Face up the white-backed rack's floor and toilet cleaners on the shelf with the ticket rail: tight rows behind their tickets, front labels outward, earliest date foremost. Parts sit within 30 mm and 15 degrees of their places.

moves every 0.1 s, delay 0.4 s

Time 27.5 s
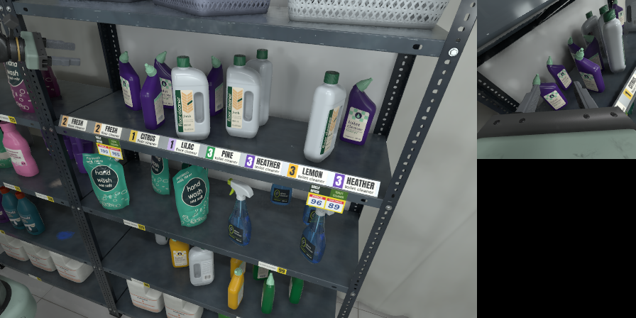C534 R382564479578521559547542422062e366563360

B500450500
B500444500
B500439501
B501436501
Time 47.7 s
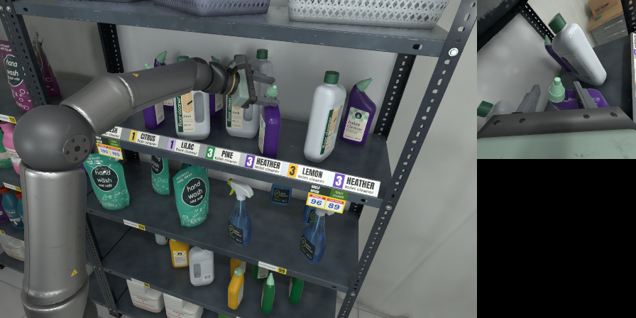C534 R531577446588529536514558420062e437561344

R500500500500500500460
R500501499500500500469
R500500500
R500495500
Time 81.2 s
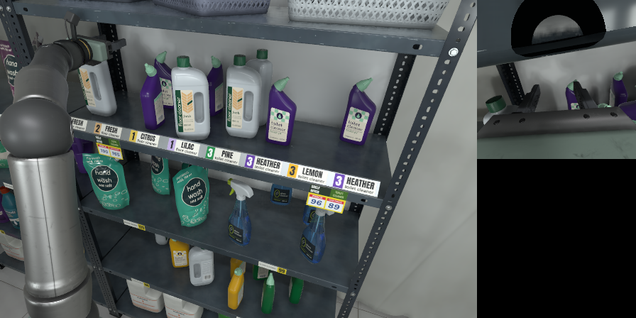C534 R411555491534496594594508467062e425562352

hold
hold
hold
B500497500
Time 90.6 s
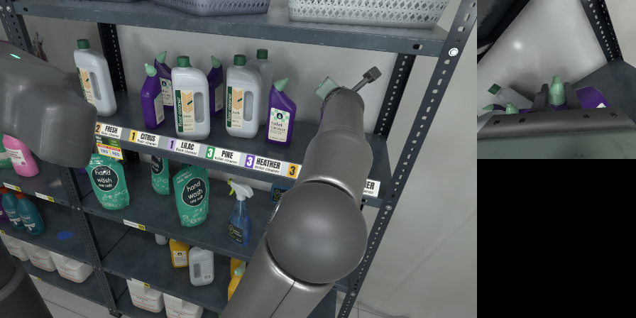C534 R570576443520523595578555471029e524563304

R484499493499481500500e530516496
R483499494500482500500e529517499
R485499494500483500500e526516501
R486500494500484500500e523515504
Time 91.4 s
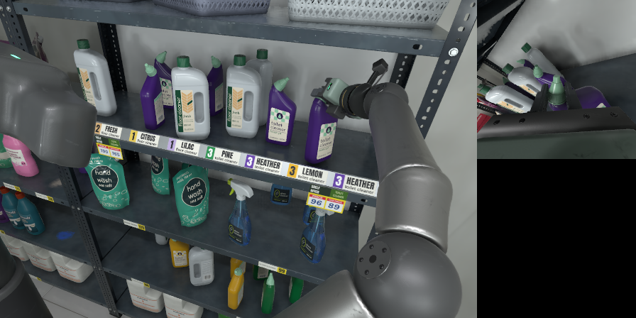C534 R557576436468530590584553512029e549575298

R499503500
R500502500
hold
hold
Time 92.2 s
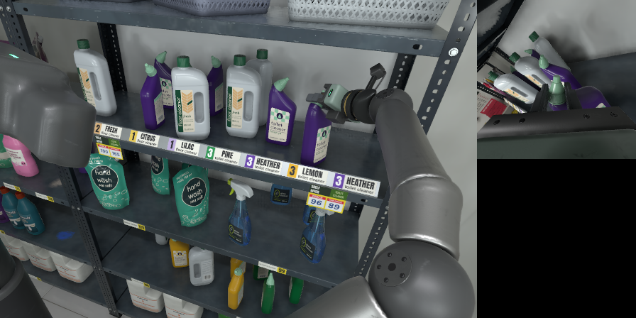C534 R554578435458529586582554521029e555579299

hold
R500500500500500500522
hold
hold
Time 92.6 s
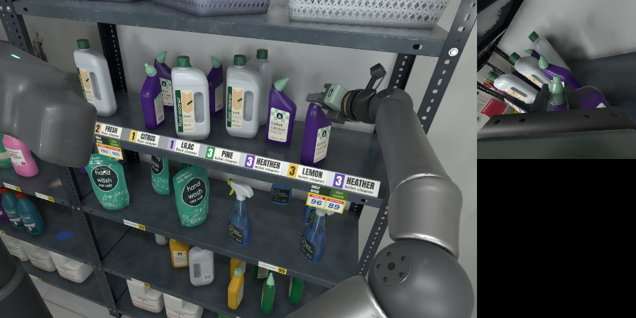C534 R554578435458529586582554521029e555579299

hold
R500500500
R501498501
R503496501
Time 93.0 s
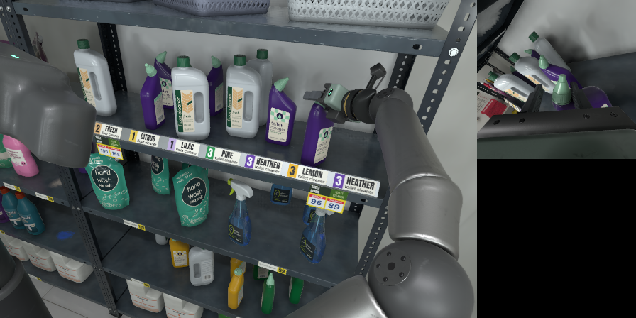C534 R554578435458529586582554521051e555579299

R504496494
R506495486
R509493481
R509494480
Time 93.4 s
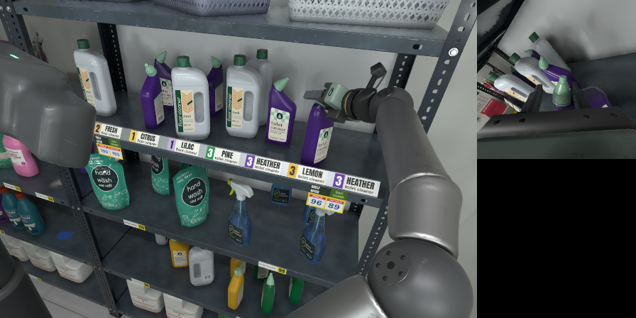C534 R555578435459529586582554521051e555579299

R503497479504500500500
R496501479509500500500
R490505482513501500500
R483509486515502499511
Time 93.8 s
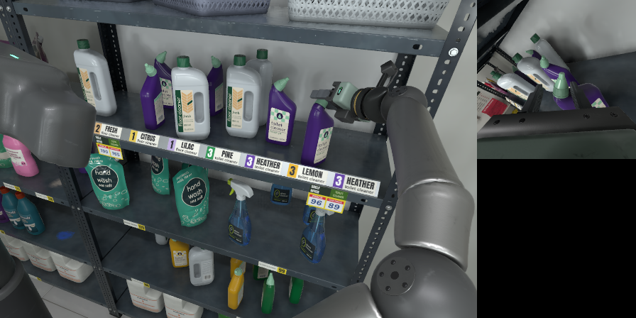C534 R558575429459529586582554521051e554579296

R478511491516503498500
R476512495516504498500
R476513500515506498500
R477513504514507498500
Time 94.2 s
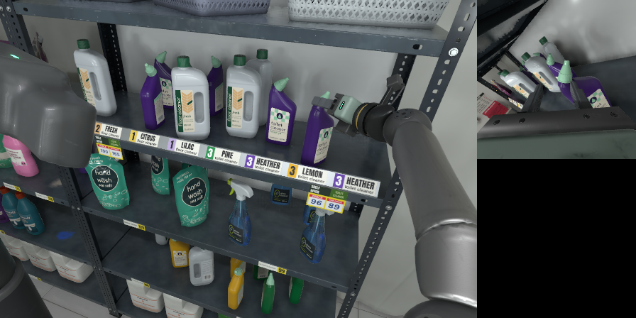C534 R556576421460516590582550528051e557584283

R479514509513509498500
R481514512512510497500
R481513515511512496500
R482514518510515496500
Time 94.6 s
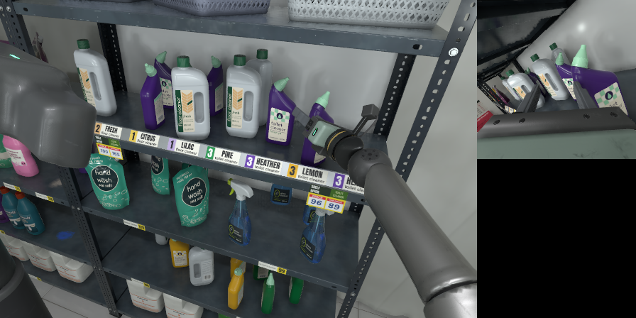C534 R545582419467494594586540532062e569599274

R482513519507516496500
R483511518505517496500
R484509517503517496500e493478541
R485508518500518496500e485469541
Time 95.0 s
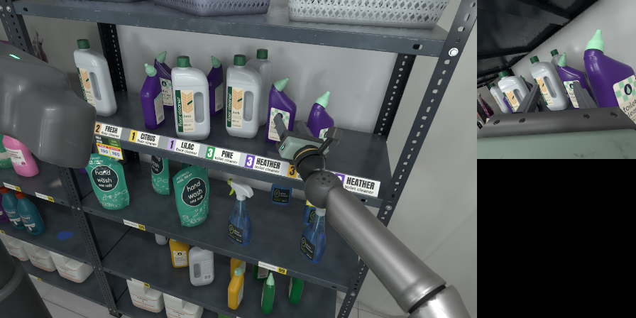C534 R536588424483478596592531524062e581616284

R485507516497518496500
R485505515495517497500
R486503513493517497500
R486503512490516498500
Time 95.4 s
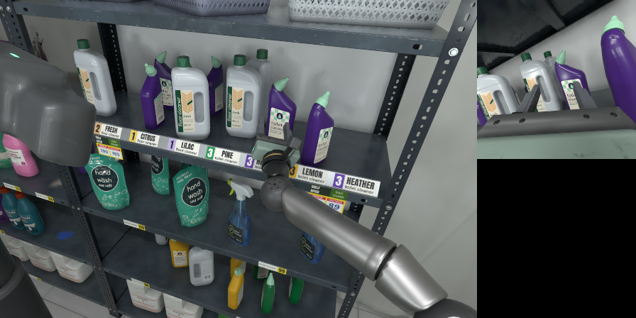C534 R528593432506472596597524501062e581613302

R486501511488514499500e465467525
R486500511487513499500e467473522
R487500510486512499500e467477518
R486498509485510500500e469480514
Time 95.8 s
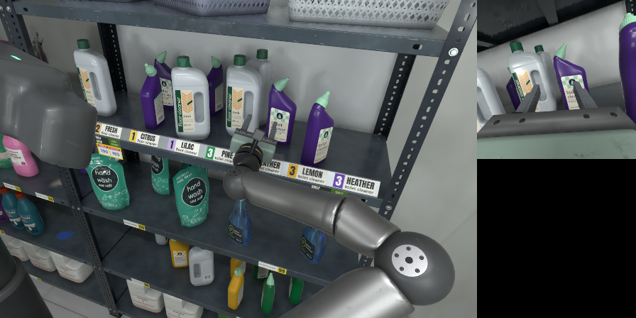C534 R521595438529479593595517474062e568595318

R487497508484507501500e474484512
R487498507483505501500e478488511
R487497506482504501500e480492511
R487497506482503501500e482494512
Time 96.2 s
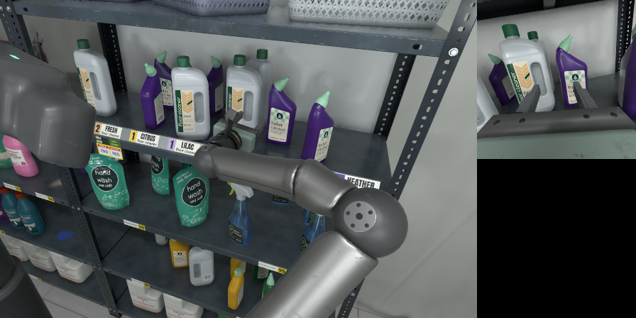C534 R515595443547496588588508454062e552582327

R488497506483501501500e485496512
R489496505484500501500e488498512
R492497503488500501500
R495498502492499501500
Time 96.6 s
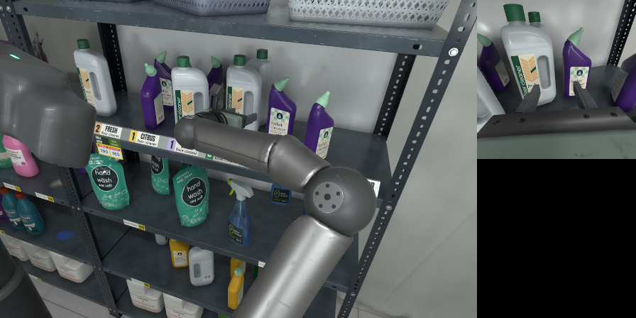C534 R509594445553519582584494447062e542576332

R498500501
hold
R500500500500500500500
hold
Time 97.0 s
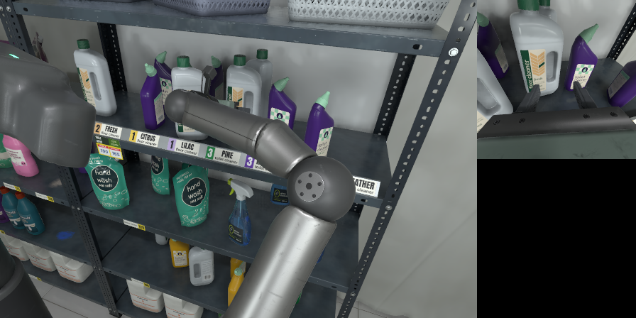C534 R504592447553537576584483449062e536575337

R501500500
R505500499503498500500
R510500496506496500500
R517501493509494500500
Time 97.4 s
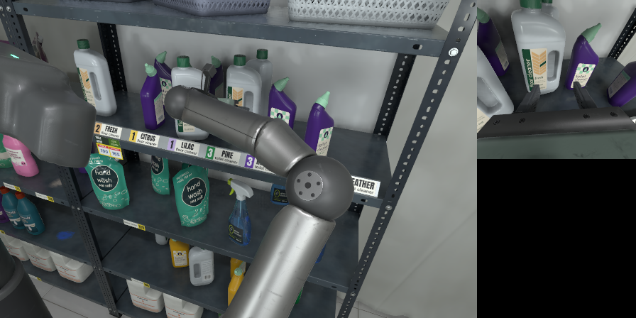C534 R504592447553539576585483450062e535575337

R521501491511491500500
R524500489512489500500
R524499487512488501500e545526470
R523499485510487502500
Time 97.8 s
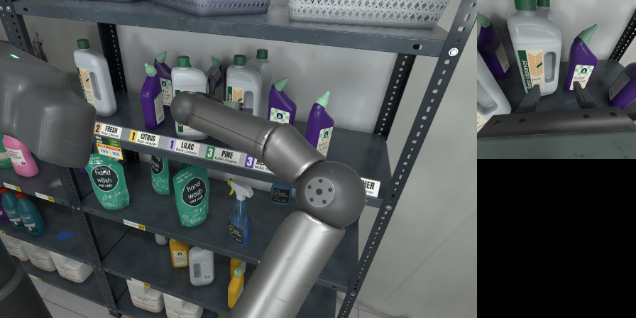C534 R507592446549534580587486452062e539576334

R524498484509486503500
R523497481508485503500
R524496480507484503500e537545463
R525494477505484505500e530544461
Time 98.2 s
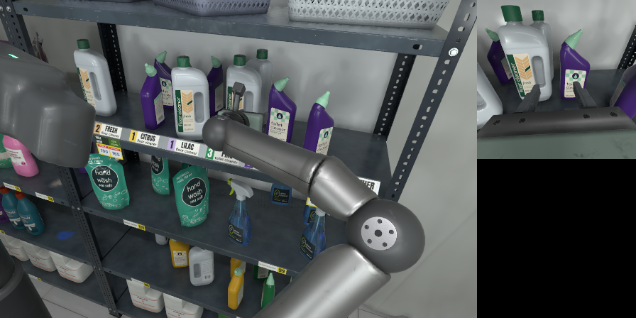C534 R518592441534519592594495466062e556583322

R525493475502485507500e520536459
R525490475500487508500e511526461
R526489477499489510500e505519467
R524489482497491511500e505517479
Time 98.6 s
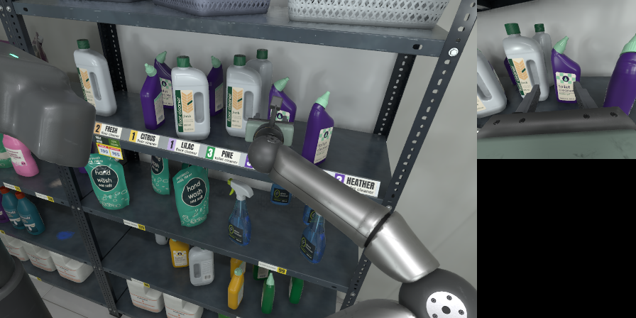C534 R529591433511510599599503489062e575601307

R522490488496493510500e507519494
R522491493495494511500
R524490495495495512500
R525489498494494513500
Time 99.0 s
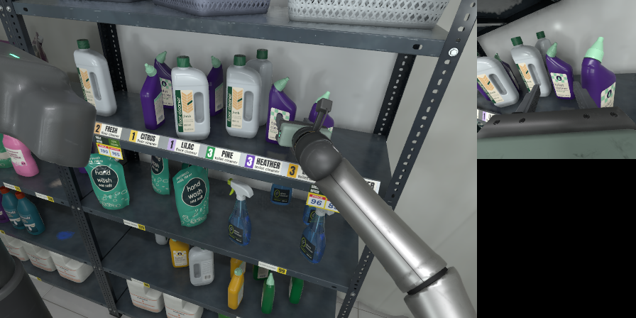C534 R541586422491510599598517507062e581614290

R525488501493493513500
R524488502493492512500
R521488500495491510500
R516490500496493507500
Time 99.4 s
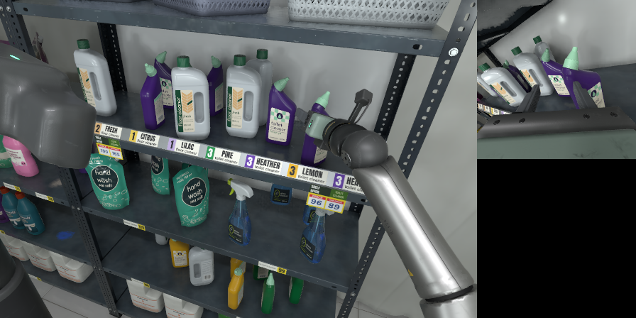C534 R551581419479515597593534514062e585622290

R510493500497495505500
R504496500
hold
hold
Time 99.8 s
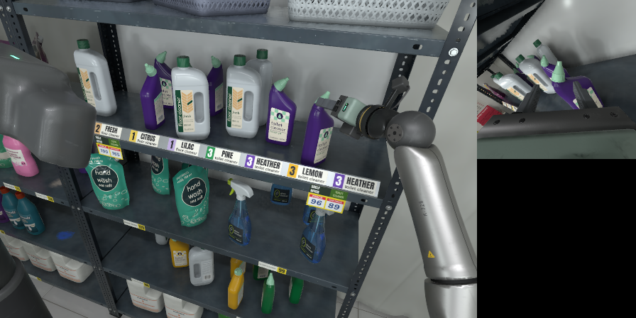C534 R562576420464520591583551522062e587628301

R499501501
R498501508
R495501517
R492503524
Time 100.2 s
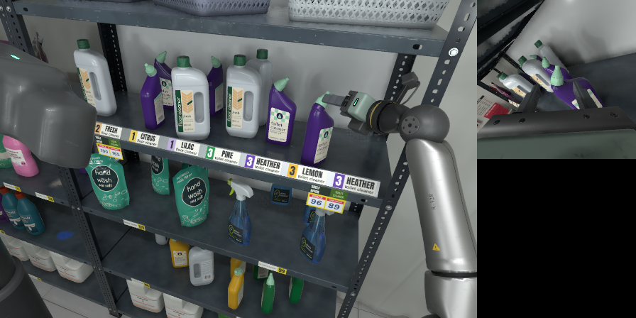C534 R563575420461521590581554523062e587628305

R491504526
R492505523
R492506518
R494505510
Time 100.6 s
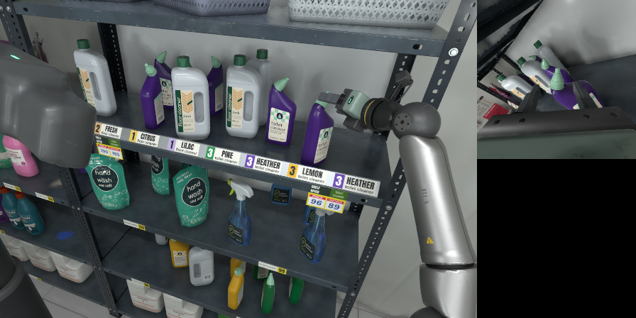C534 R562575425461521590581554523062e587627308

R496503504
R499502501
hold
hold
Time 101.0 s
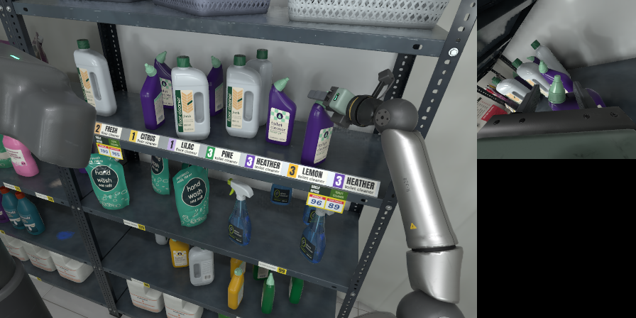C534 R558578434461521590581554523062e586626314

R500500499500500500460
R500500500500500500460
R500500500500500500460
R500500500500500500468
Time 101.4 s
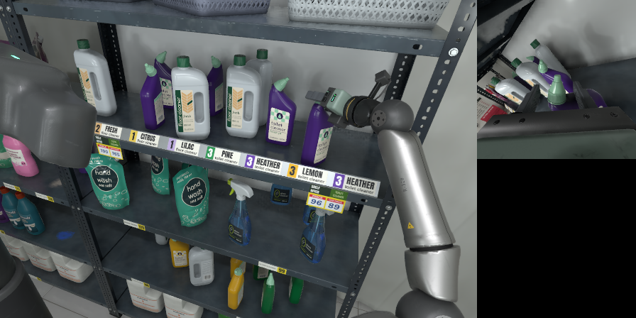C534 R557578435461521590581554523062e586626315

hold
hold
R500497500
R500492500
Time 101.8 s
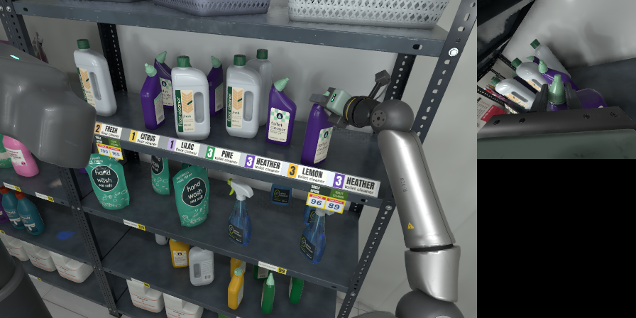C534 R557578435461520590581554523029e586626315

R499489500
R499493499
R500496499
hold
hold
